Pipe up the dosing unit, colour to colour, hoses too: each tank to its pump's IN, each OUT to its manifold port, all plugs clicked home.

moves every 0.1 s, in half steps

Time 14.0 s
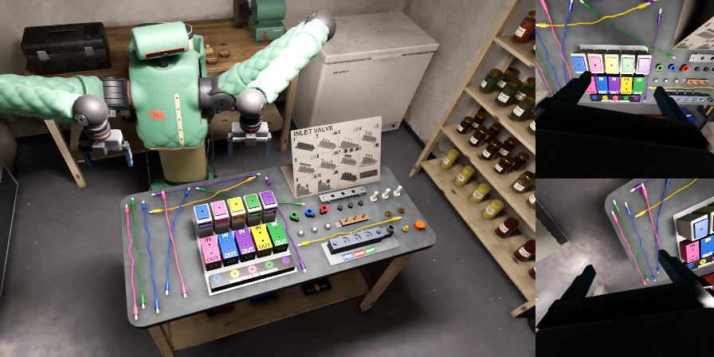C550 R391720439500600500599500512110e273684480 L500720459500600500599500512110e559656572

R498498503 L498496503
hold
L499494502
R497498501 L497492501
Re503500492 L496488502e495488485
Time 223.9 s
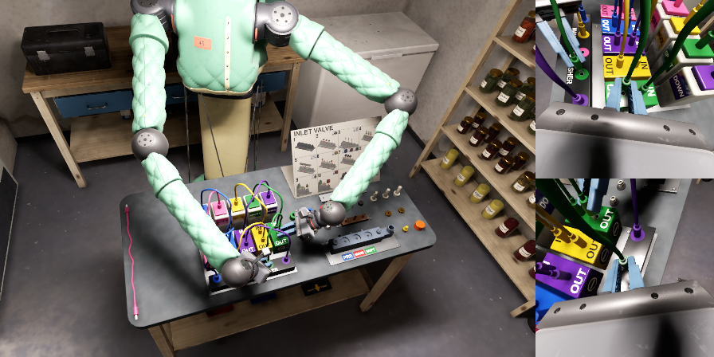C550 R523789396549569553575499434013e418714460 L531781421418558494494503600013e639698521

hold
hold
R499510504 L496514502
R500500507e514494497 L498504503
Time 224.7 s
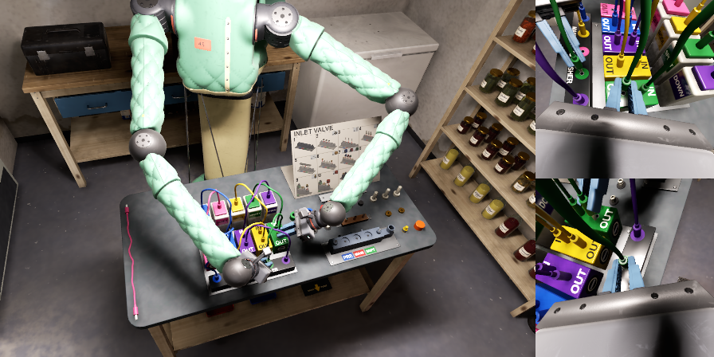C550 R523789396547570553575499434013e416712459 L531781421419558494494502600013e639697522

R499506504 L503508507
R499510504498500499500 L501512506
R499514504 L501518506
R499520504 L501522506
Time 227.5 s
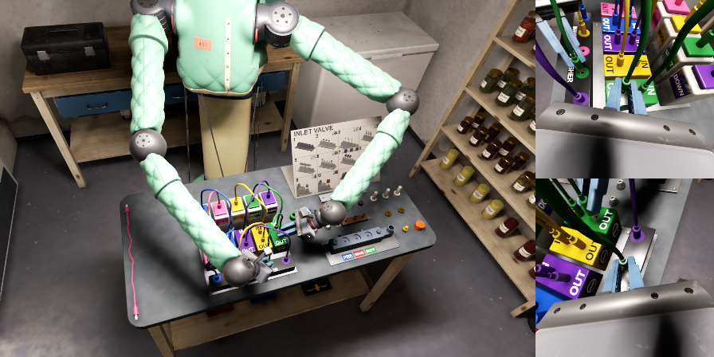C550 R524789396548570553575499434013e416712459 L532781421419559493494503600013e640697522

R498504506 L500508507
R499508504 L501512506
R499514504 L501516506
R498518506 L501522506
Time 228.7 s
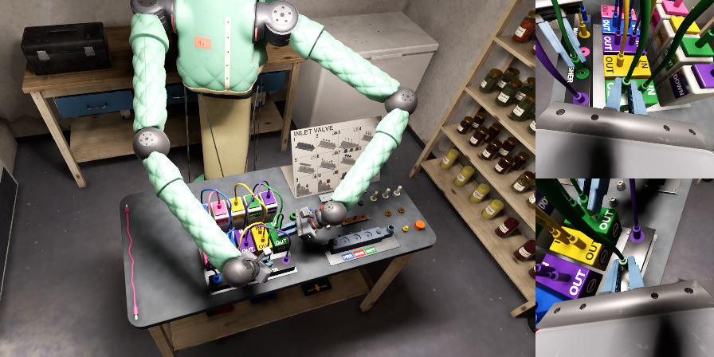C550 R524789396548570553575499434013e419713460 L532781421418557493494503600013e639698522

R500502507 L498500506
R500502507498500503500
R498502506498500503500 L498500506502500494500
L498502506
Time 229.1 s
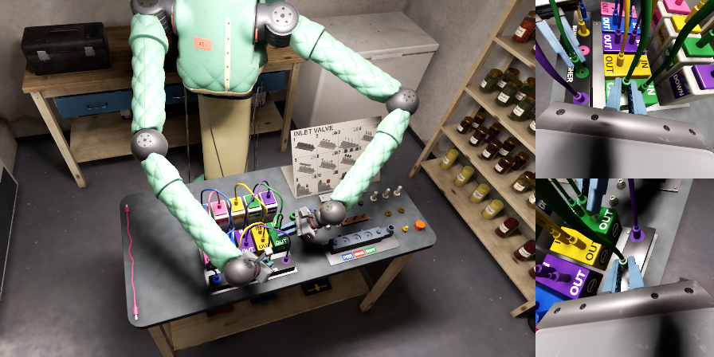C550 R524789396547571553575500434013e418712459 L532781421420560494494502600013e640697522

R498506506 L498504506
R498510506 L498508506
R498514506 L498512506
R498518506 L498518506
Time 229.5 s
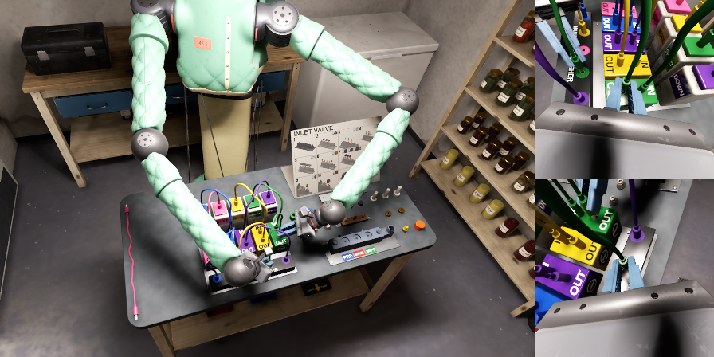C550 R524789396547570553575500434013e418712459 L532781421420559493493503600013e640697522

R498522506 L498522506
hold
hold
R500510507 L498510506
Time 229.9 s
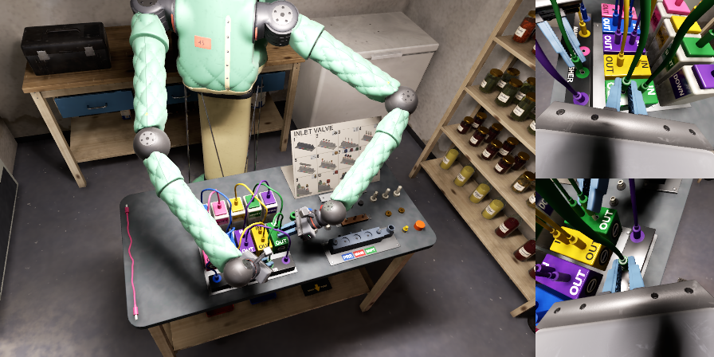C550 R524789396548570553575499434013e420712460 L532781421419558493493503600013e639697522

R500500507 L498500506
R500498507 L501496506503502495500
R498498506501500503500 L503496507503502499500
L503498507
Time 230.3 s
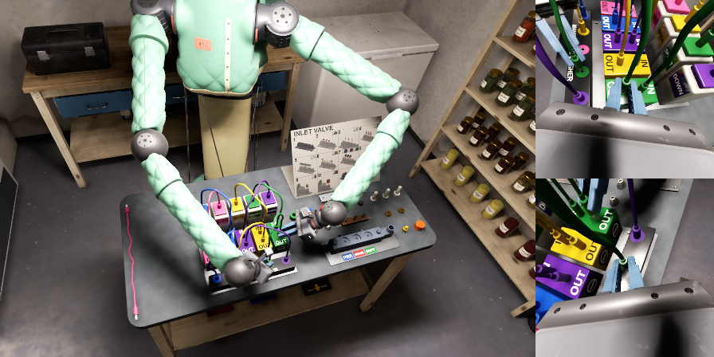C550 R524789396546570554575501434013e418712459 L532781421419559495494501600013e640697522

R497500508 L500500507
R497504508 L497500505
R498508506 L498504503
R498514506 L496510502
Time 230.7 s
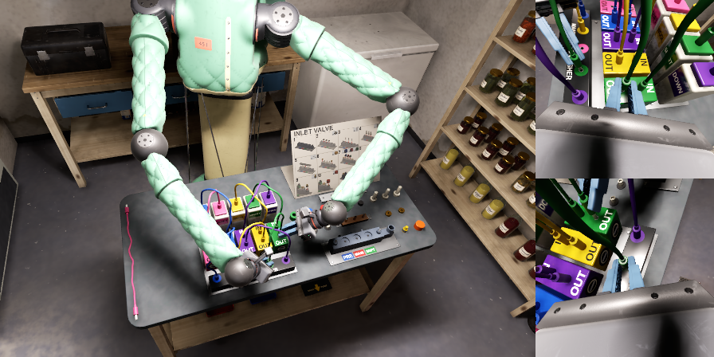C550 R524789396546571554575501434013e418712459 L533782422419559494494502600013e640697522

R498518506 L496514502501500498500
L496514502
hold
L496510502
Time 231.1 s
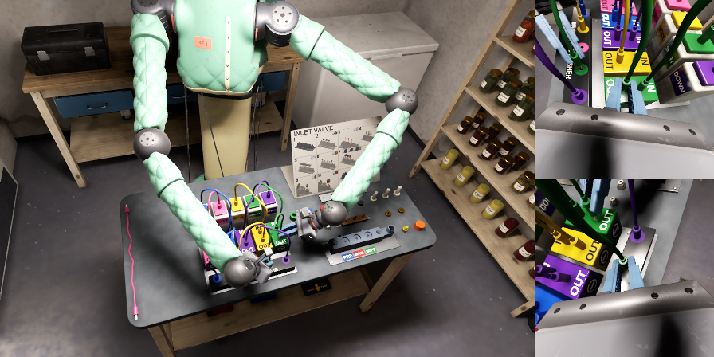C550 R524789396547570554575501434013e419712460 L533783422420559494494502600013e639697522

hold
hold
R498506506
R498494506 L497510501
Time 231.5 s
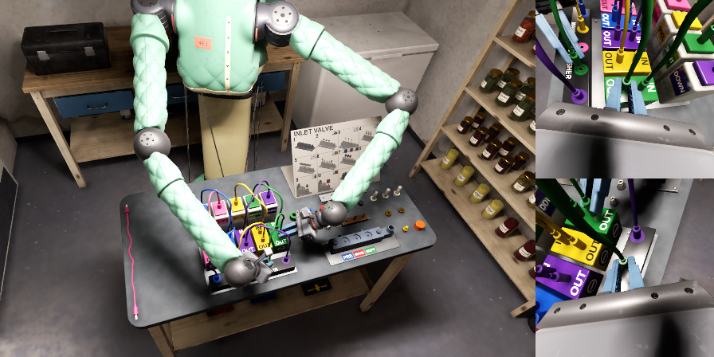C550 R524789396547570554575501434013e420712460 L533783422419559494494501600013e639698522

R502492508 L497512501501500498500
R504492508
L497506501
R498496506 L497508501
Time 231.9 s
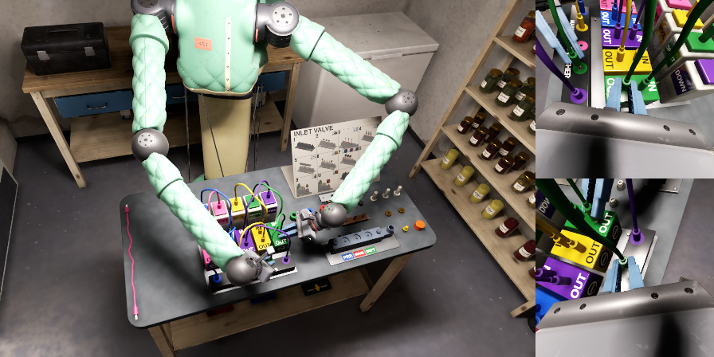C550 R525788397546571554575501434013e418712459 L533784422419559495494500600013e639698522

R497502505
R498506503 L497510501
R499510502 Le491506485
R499510502
